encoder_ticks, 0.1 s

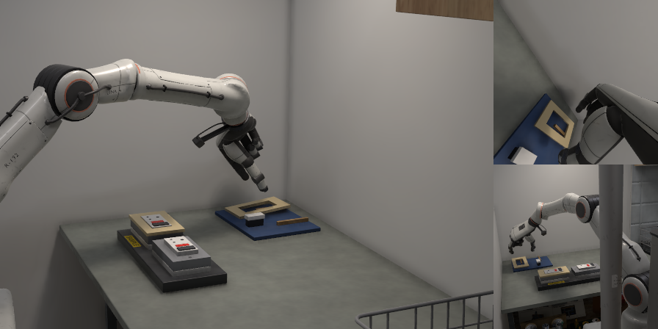R joints -24 43 59 23 52 -113, 783 416 963, 50 2 -87, -7 100 -1, 65, tips 21 7 177, 21 125 178, 9 62 106, -14 57 94, -31 55 85. Torso joints 427. Camera 165 -1480 1485, 29 93 -24, 95 -30 1
1775,2537,2718,2310,2642,759,65,21,7,177,21,125,178,9,62,106,-14,57,94,-31,55,85,427

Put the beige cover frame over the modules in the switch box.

1778,2594,2662,2353,2659,665,65,21,7,177,21,126,178,9,62,106,-14,57,93,-30,55,85,427
